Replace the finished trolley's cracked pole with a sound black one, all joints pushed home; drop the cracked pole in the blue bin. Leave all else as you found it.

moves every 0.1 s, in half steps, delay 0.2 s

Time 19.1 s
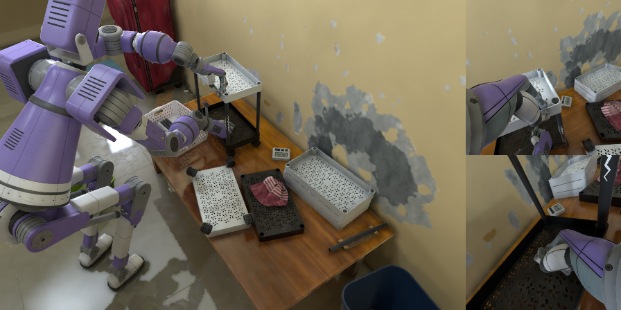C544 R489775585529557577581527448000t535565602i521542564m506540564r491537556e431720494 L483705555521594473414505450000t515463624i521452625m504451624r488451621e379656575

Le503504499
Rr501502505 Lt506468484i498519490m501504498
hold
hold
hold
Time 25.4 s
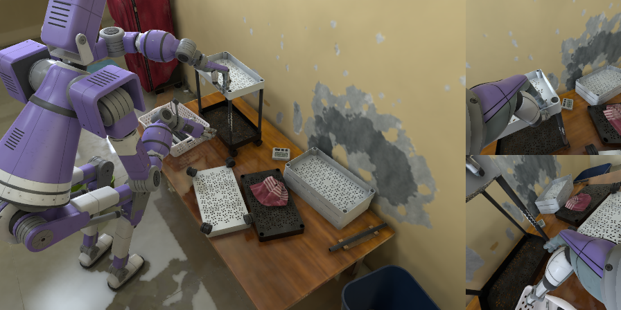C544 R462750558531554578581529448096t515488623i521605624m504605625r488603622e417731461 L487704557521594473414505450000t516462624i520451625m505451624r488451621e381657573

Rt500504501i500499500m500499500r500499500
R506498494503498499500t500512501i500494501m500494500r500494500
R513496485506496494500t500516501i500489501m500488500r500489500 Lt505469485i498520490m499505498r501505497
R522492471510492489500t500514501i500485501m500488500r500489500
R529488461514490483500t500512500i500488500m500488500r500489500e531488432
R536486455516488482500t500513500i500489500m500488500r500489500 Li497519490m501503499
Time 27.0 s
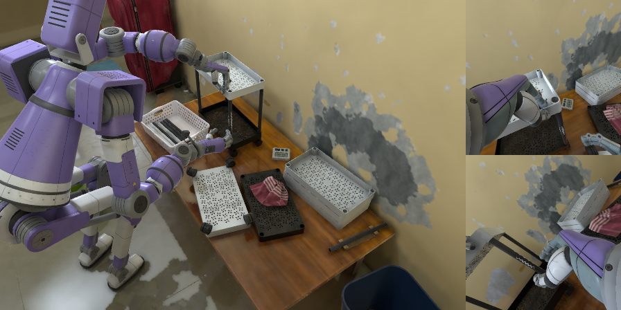C544 R483740533521514597597507478036t515521624i521572625m504573625r488574622e410724430 L487704557521594473414505450000t516462624i522451625m504450624r488451621e381657573

R518496521507494492500i500502500m499500500
R512496533504498495500m500501500
R508498534e513508525
R505500531e518504514
R505502529e517504512
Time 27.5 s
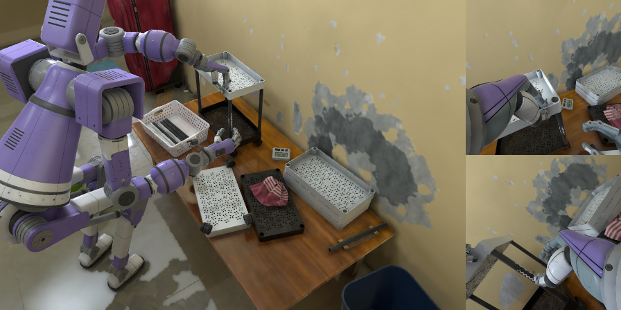C544 R490738533514504599599498486035t515522624i521572625m504572625r488573622e400729445 L487704557521594473414505450000t516462624i522451625m504450624r488451621e381657573

R503500528e514504515
R502500526
R503500518
hold
Lt504470486i497520490m501504499
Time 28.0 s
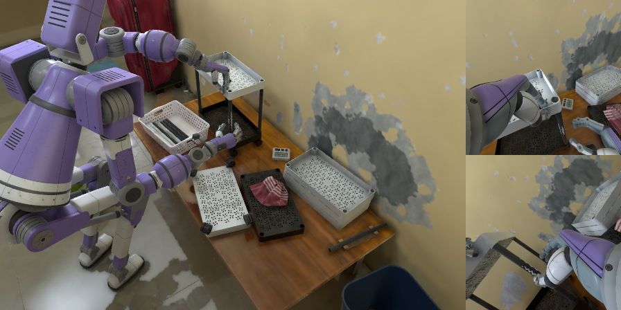C544 R491738541514503599599497486036t515521624i521572625m504572625r488573622e404730450 L487704557521594473414505450000t516462624i522451625m504450624r488451621e381657573

hold
hold
Li497521489m500505497
hold
R501498498
hold
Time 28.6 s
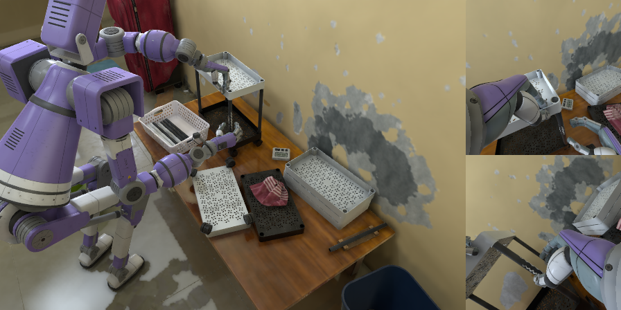C544 R491738542514503599599497486036t515521624i521572625m504572625r488573622e404730450 L487704557521594473414505450000t516462624i521450625m504450625r488451621e381657573

hold
R501500509
R501500517
R501500521
R502502520
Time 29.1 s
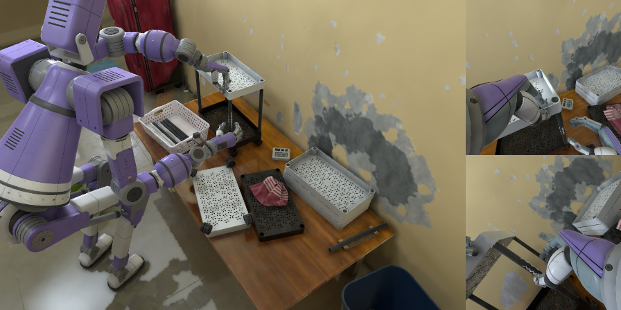C544 R491738542514503599599497486036t515521624i521572625m504572625r488573622e405730450 L487704557521594473414505450000t516462624i522451625m504450624r488451621e381657573

R502500520
R503500518499500502500
hold
R501500503
hold
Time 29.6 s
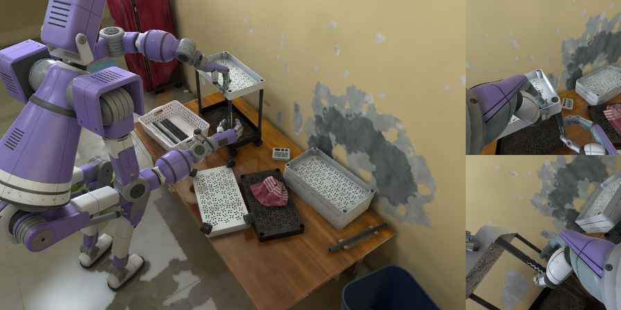C544 R492738547514503599599498486036t515521624i521572625m504572625r488573622e406731454 L487704557521594473414505450000t516462624i522451625m504450624r488451621e381657573

hold
Rt500503500i500498500m500498500r500497500
Rt500509500i500492500m500492500r500491500
Rt500512500i500488500m500488500r500488500
Rt500508498i500496499m500498499r500495500
Rt500501500i500499500m500499500r500498499
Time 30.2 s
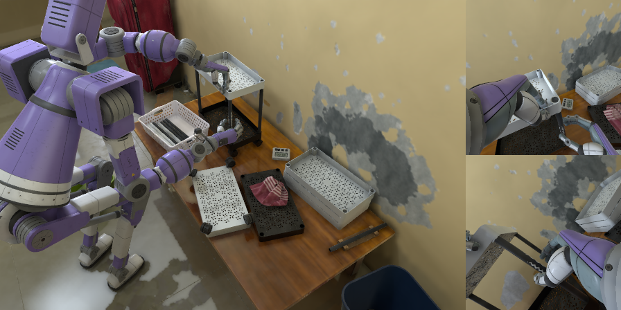C544 R492738548514504599599498486030t515524624i521569625m504570625r488569622e407731454 L487704557521594473414505450000t516462624i522451625m504450624r488451621e381657573

Rt500500499i500499500m500499500r500498500
Rt501512497i499491498m500494499
Rt503525491i499484495m500491497
Rt503529487i499483493m500491496r500496500
Rt502520492i500486495m500495498
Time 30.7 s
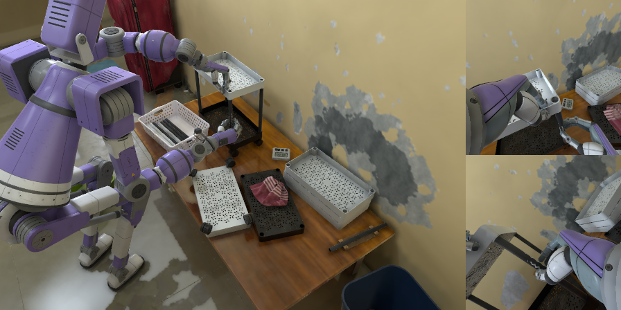C544 R492738548514504599599498486014t515533623i521561625m504562625r488561622e407731454 L487704557521594473414505450000t516462624i522451625m504450624r488451621e381657573

Rt501510496i500492497m500496499r500496500
Rt501498502i500496500m500502502
Rt500493503i499499500m500503502
Rt500490504i500501501m500504502
Rt499489504i500505501m500504502r500505500
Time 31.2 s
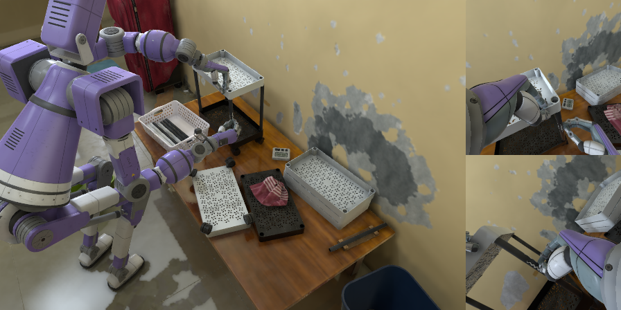C544 R492738547515504599599498486000t516547619i521556624m504556623r488557622e407730454 L487704557521594473414505450000t516462624i522451625m504450624r488452621e381657573

Ri500506502
R499500502m500501501
Ri500503501
R500500500 L500500500
Rt500499500
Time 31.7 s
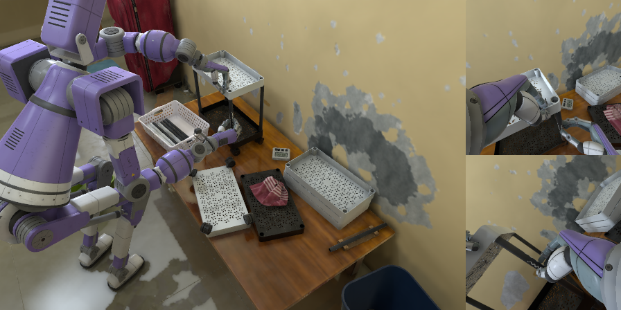C544 R492738548514504599599498486012t515534624i521561626m504561625r488561622e407731454 L487704557521594473414505450000t516462624i522451625m504451624r488452621e381657573

Rt500495500i500503499m500505500r500504500
hold
Ri500502500m500505500
Rm500501500 Li497522489r500502499
R501500503
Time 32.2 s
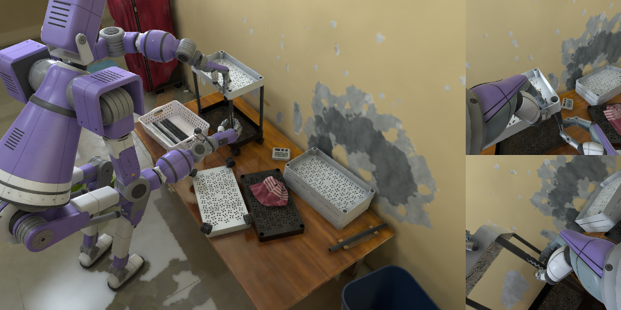C544 R492738548514504599599498486020t515530624i521565625m504565625r488565622e407731454 L487704557521594473414505450000t516462624i522450625m504451624r488452620e381657573

R501500504m500499500
R502500507
R502500507
hold
hold
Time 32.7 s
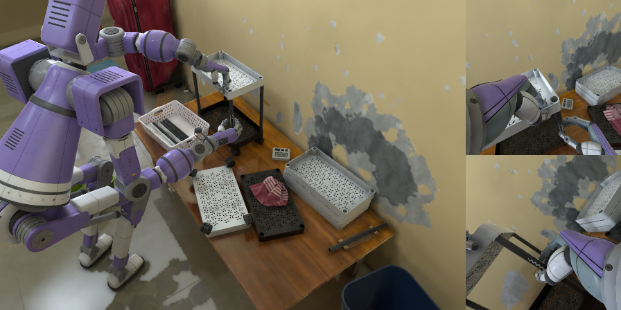C544 R492738549514504599599498486021t515529624i521565626m504565625r488565622e407731455 L487704557521594473414505450000t516462624i521450625m504451624r488452621e381657573

hold
Rt500501500i500497500m500498500r500498499
Ri500498500m500499500r500496499
Rt501510498i500493498m500497499r500494500
Rt502520493i500488495m500494497
Rt503526490i499484494m500492497r500496499 Lt503470485i498522488
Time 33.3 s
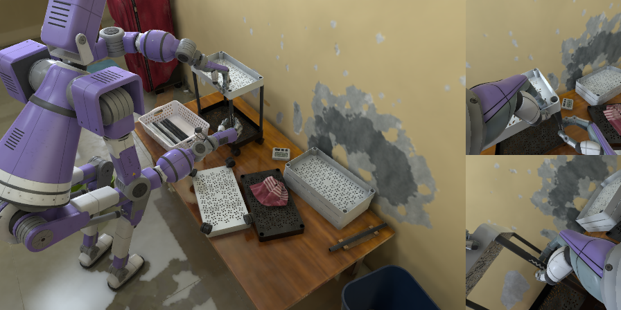C544 R492738549514504599599498486020t515530624i521564626m504564626r488563621e408731455 L487704557521594473414505450000t516462624i521450625m504451624r488452621e381657573

R499500502t502518493i499488496m500495498r500495498
Rt502519492i499486495m500494498r500494498
Rt502518493r500495498
hold
Rt502516494i500488496
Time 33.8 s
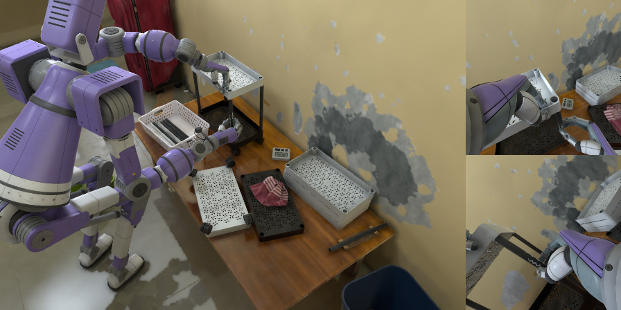C544 R493738549514504599599498486010t515536623i520561625m504562624r487561622e408731455 L487704557521594473414505450000t515462624i521451625m504451624r488452621e381657573

Rt502515495i500489497m501495499r501496499
Rt502514495i500490497m501496499r501497499
Rt501513496
Rt501511497i500492498m500497499
Rt500505499i500496499m500499500r500499500
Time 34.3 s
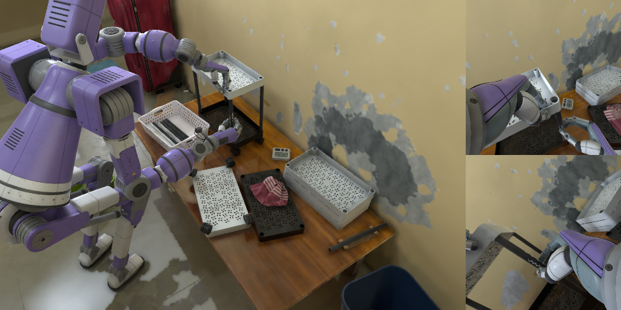C544 R493738549514504599599498486010t515536623i521561625m504562625r488560622e408731455 L487704557521594473414505450000t515462624i521451625m504451624r488452621e381657573

Rt500500499i499500500m499500500r500501500
Rt500499500i500501500m500501500
Rt500499500i500502500m500502500r500502500
Rt500498500r500502500
hold
hold
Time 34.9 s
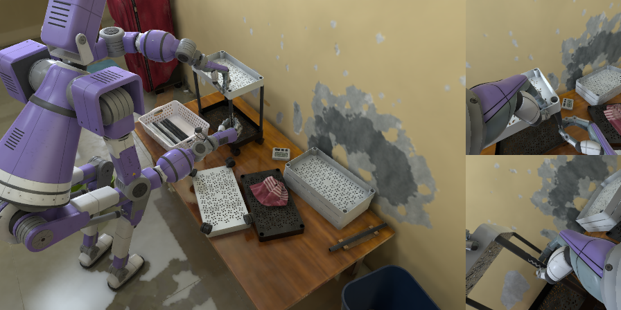C544 R492738549514504599599498486014t515534623i521563626m504563625r488562622e408731455 L487704557521594473414505450000t515462624i521451625m504451624r488452621e381657573

hold
R502500501
R503500503
R503500503
hold
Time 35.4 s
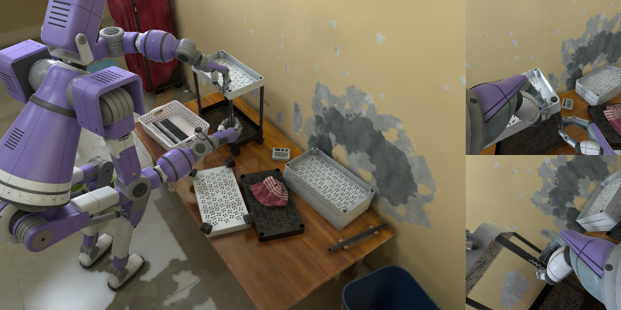C544 R493738549514504599599498486017t515532623i521564626m504564625r488563622e408731455 L487704557521594473414505450000t515462624i521451625m504451624r488452621e381657573

Rt500499501r500502500
Rt500498501i500501500
Ri500498500m500499500r500498500
Rt500503501i500494500m500495500r500494500
Rt500504500m500495500
Rt500505500m500494500
Ri500496499m500499499
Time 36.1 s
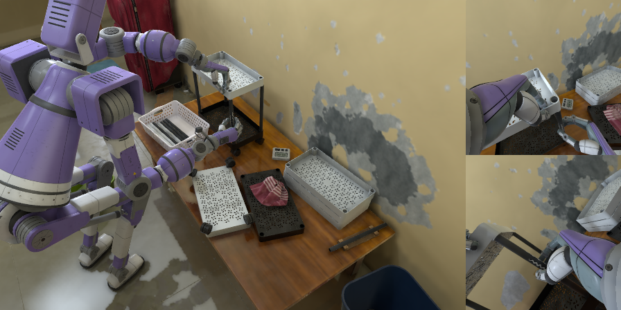C544 R493738550514504599599498486016t515531624i521562626m504563626r488562622e408731456 L487704557521594473414505450000t515462624i521451625m504451624r488452621e381657573

Rt502516494i499490496m500496497r500496499
Rt503527489i499484494m500493496r500495498
Rt503529487i499483493m500491496r500494498
Rt504530486i499482492r501494498
Rt504530486i499481492
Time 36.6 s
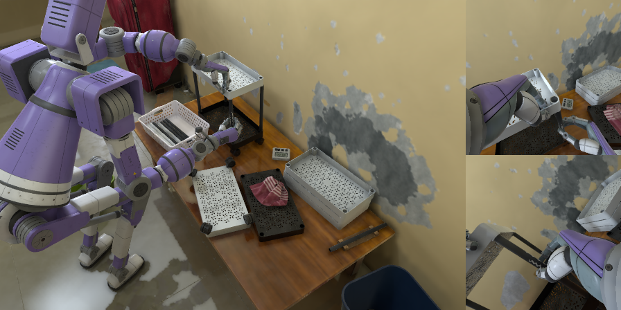C544 R493738550514504599599498486011t515534624i521559626m504560625r487560622e408731456 L487704557521594473414505450000t515462624i521451625m504451624r488452621e381657573

hold
Ri499482493
Rt503529487
Rt503528488i498483493
hold
Rt503526489i499484493m501492497r500495498
R500502500 Li497523488r501501500
R502502501 L502502501
R502502501499500502500 L504502501
hold
R501502498501500503500 L504502501
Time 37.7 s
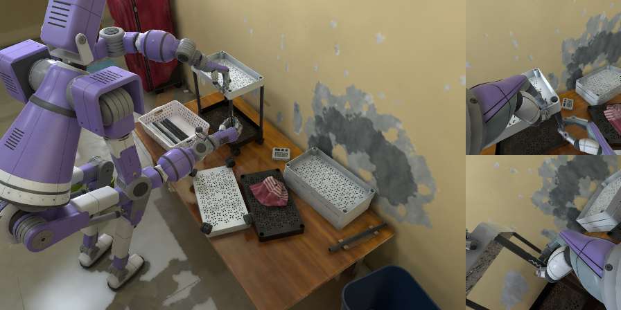C544 R493738550515504599599498486010t515535624i522559625m504560625r487560622e408731456 L487704557521594473414505450000t516462624i522451625m504451624r488452621e381657573

L504502501
R500502500499500504500 L504502501
R502502501 L506502502
hold
R501502498501500503500 L504502501
